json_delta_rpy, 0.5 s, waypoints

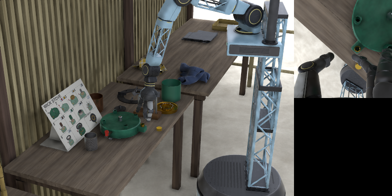R 612 385 139, 5 26 -97, 37 -90 -22, 53, tips 0 -40 176, 30 118 163, 0 37 178, -30 122 159. Base. Camera 247 2767 1420, 14 -89 -43, -99 -15 0

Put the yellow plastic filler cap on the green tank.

{"arm": {"position": {"x": -65.9, "y": -65.7, "z": 12.2}, "rotation": {"roll": -9.2, "pitch": 4.2, "yaw": -20.2}, "thumb": {"thumb_x": 0.0, "thumb_y": -0.7, "thumb_z": 0.0}, "index": {"index_x": 0.0, "index_y": 3.4, "index_z": -3.4}, "middle": {"middle_x": 0.0, "middle_y": -0.3, "middle_z": 0.0}, "ring": {"ring_x": 0.0, "ring_y": 2.7, "ring_z": -2.3}}}
